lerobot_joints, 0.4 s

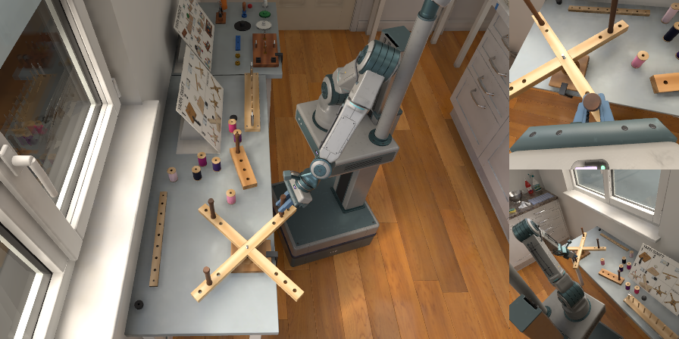R joints -84 33 -31 128 105 -15 133, 397 325 910, 58 -1 -82, -1 -100 0, 16. Torso joints 539. Base. Camera 701 989 2065, -18 -58 -79, -96 29 0
{"j1.pos": -83.7, "j2.pos": 33.2, "j3.pos": -30.6, "j4.pos": 128.4, "j5.pos": 104.9, "j6.pos": -14.5, "j7.pos": 133.0, "grip.pos": 14, "t1.pos": 539.0, "forward.pos": 0.0, "left.pos": 0.0, "turn_left.pos": 0.0}

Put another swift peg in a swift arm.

{"j1.pos": -86.3, "j2.pos": 36.8, "j3.pos": -33.7, "j4.pos": 128.4, "j5.pos": 99.6, "j6.pos": -11.4, "j7.pos": 140.4, "grip.pos": 13, "t1.pos": 539.0, "forward.pos": 0.0, "left.pos": 0.0, "turn_left.pos": 0.0}
